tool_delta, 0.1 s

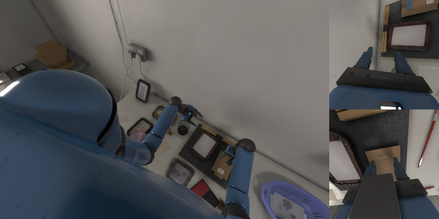R 406 838 217, 0 100 0, 80 0 -60, 50. L 216 717 429, 70 71 -8, -58 50 -64, 62. Base. Camera 1746, 0 81 58, 100 0 0

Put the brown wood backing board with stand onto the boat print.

R499500511500501501500 L500500500 B500500500
